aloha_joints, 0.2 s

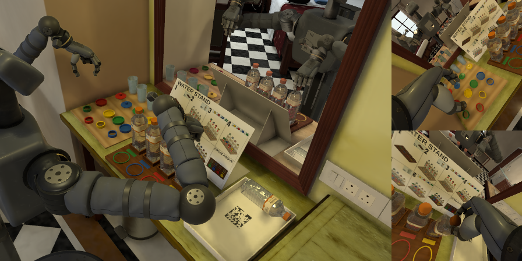R joints 94 56 -76 122 66 -92 70, 509 -215 221, 0 0 -100, 99 -12 0, 12, tips 15 29 124, 16 66 125, 7 45 63, -10 43 56, -22 42 51. L joints 52 63 -10 119 84 -102 15, 448 317 278, 0 0 -100, -90 43 0, 53, tips 15 -13 124, 24 -80 125, 6 -81 125, -10 -40 66, -22 -39 60. Torso joints 641. Base. Camera -126 -820 966, 59 53 -62, 71 -70 7
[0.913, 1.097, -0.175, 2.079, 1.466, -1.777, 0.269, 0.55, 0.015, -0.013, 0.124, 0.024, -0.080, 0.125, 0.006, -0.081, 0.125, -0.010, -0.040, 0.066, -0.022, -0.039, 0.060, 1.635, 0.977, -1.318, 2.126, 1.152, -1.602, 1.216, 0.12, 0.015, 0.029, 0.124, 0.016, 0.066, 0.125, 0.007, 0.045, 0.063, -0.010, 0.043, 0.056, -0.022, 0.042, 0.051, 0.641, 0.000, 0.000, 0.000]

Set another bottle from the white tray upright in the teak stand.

[0.911, 1.099, -0.172, 2.081, 1.467, -1.777, 0.270, 0.55, 0.015, -0.013, 0.124, 0.024, -0.080, 0.126, 0.006, -0.081, 0.125, -0.010, -0.040, 0.065, -0.021, -0.039, 0.060, 1.630, 0.981, -1.319, 2.130, 1.148, -1.598, 1.216, 0.00, 0.017, 0.047, 0.118, 0.018, 0.049, 0.120, 0.007, 0.045, 0.063, -0.010, 0.043, 0.055, -0.022, 0.042, 0.051, 0.641, 0.000, 0.000, 0.000]
